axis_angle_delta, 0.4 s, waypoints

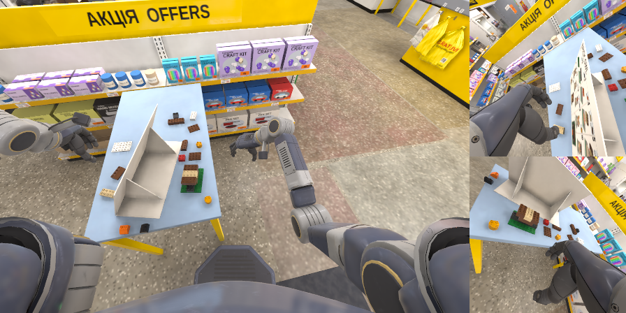R 522 -38 893, 0 0 -100, 34 94 0, 76, tips 15 1 124, 24 92 125, 6 92 125, -10 40 66, -21 39 59. L 413 448 1080, -1 -1 -100, -89 -45 1, 46, tips 15 -16 124, 24 -77 125, 6 -78 125, -10 -40 66, -21 -39 59. Base. Head 0 56. Camera 103 2 1513, 56 0 -83, 0 -100 0

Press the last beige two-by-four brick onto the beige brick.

right position: 0.1 0.0 0.0; rotation: -0.81 0.59 -0.04 0.1; gripper: 7.5; thumb: 0.0 0.0 0.0; index: 0.0 0.0 0.0; middle: 0.0 0.0 0.0; ring: 0.0 0.0 -0.1; little: 0.0 0.0 0.0
left position: -0.7 6.6 -7.6; rotation: 0.00 -0.03 -1.00 17.2; gripper: 4.7; thumb: 0.0 0.0 0.0; index: 0.0 0.0 0.0; middle: 0.0 0.0 0.0; ring: 0.0 0.0 -0.1; little: -0.1 0.0 0.0
base: 0.0 0.0 0.0
